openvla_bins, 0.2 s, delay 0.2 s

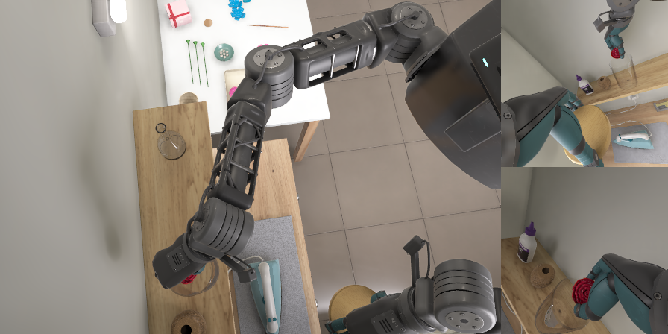R -126 200 784, 0 25 97, -88 46 -12, 19, tips 15 21 124, 16 68 125, 7 44 72, -10 41 65. L 186 258 714, 1 25 97, 86 -50 12, 94, tips 15 11 123, 21 -98 125, 4 -99 125, -12 -94 122. Base. Camera 1536, 0 -25 -97

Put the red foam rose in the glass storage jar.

128 131 139 128 128 128 48 128 128 128 128 128 128 128 128 128 128 128 128 128 128 128 128 128 128 210 128 128 128 128 128 128 128 128 128 128 128 128 128 128 128
